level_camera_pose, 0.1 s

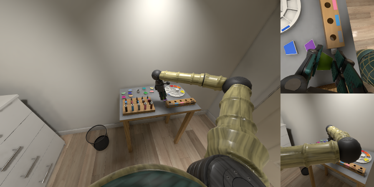R 220 574 677, 36 93 -10, -26 -1 -97, 34. Camera 667, 0 62 78, 100 0 0
R555644419536593490474499403034

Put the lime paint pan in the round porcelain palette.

R564641424532592478442501419026
